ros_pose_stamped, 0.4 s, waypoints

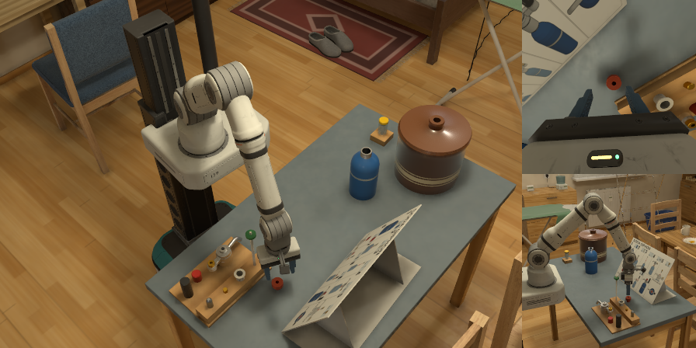R 549 -95 75, 0 1 -100, -39 -92 -1, 61. Base. Camera 1260 -625 1467, -55 39 -74, 63 77 -6
pose: {position: {x: 0.5492, y: -0.0952, z: 0.0754}, orientation: {x: -0.980, y: 0.200, z: 0.000, w: 0.003}}
gripper: {position: 0.0609}
base: {forward: 0.0000, left: 0.0000, turn_left: 0.000}

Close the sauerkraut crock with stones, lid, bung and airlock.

pose: {position: {x: 0.5458, y: -0.1072, z: 0.0692}, orientation: {x: -0.980, y: 0.199, z: -0.003, w: 0.000}}
